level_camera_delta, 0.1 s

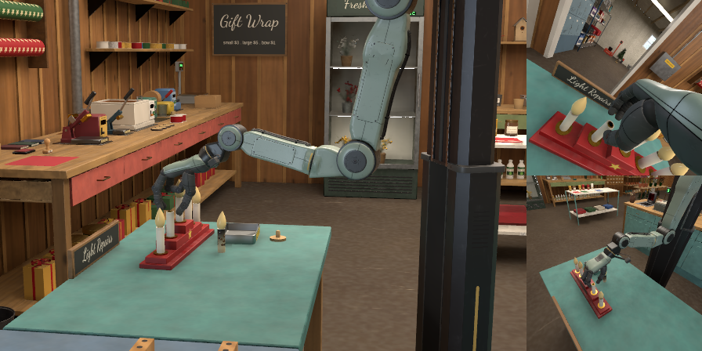R -252 423 1970, -23 97 6, -94 -24 23, 33, tips 20 30 148, 31 82 150, 8 82 150, -14 48 79. Camera 567, 0 17 99, 100 0 0

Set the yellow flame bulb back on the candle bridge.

R515468508496491497501t499500500i500500500m500500500r500500500
